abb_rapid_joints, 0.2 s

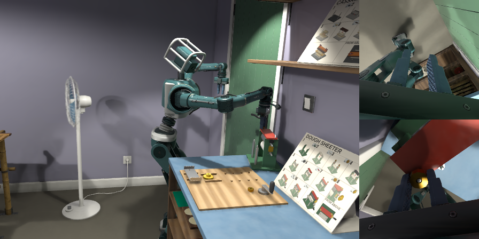R joints 93 42 -81 78 90 -102 -116, 541 -263 209, -1 -1 -100, -46 -89 1, 25. L joints -1 116 22 116 -57 96 92, 329 358 318, -1 0 -100, 86 -52 -1, 27. Torso joints 370. Base. Camera 129 -1989 630, -5 97 -23, 100 6 4
T_ROB_R: MoveAbsJ [92.5,41.9,-80.7,78.3,89.5,-101.6,-115.9], vmax, fine, tool0;
T_ROB_R: g_MoveTo 25.2;
T_ROB_L: MoveAbsJ [-0.8,116.2,21.6,116.0,-57.4,95.7,91.6], vmax, fine, tool0;
T_ROB_L: g_MoveTo 26.5;
Set_torso [369.7];
Set_base [0.0,0.0,0.0];

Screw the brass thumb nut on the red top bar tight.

T_ROB_R: MoveAbsJ [91.8,42.0,-79.5,78.4,89.1,-102.1,-89.5], vmax, fine, tool0;
T_ROB_R: g_MoveTo 12.2;
T_ROB_L: MoveAbsJ [-0.7,116.2,21.6,116.0,-57.4,95.7,91.7], vmax, fine, tool0;
Set_base [-0.2,0.0,0.0];
